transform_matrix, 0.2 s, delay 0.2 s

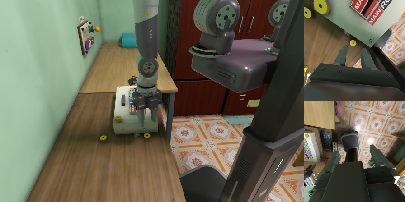R 387 -144 371, 0 0 -100, 0 -100 0, 94. L 113 388 89, 0 -2 -100, 5 -100 2, 42. Base. Camera -372 630 502, 75 -40 -52, -46 -89 2
right matrix: 1.000 0.000 -0.001 0.387 0.000 -1.000 0.000 -0.144 -0.001 0.000 -1.000 0.371; gripper: 0.094
left matrix: 0.999 0.054 -0.004 0.113 0.054 -0.998 -0.016 0.388 -0.005 0.016 -1.000 0.089; gripper: 0.042
base: 0.000 0.000 0.000

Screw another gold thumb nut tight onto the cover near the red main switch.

left matrix: 0.996 0.086 -0.003 0.107 0.086 -0.996 -0.014 0.392 -0.004 0.014 -1.000 0.084
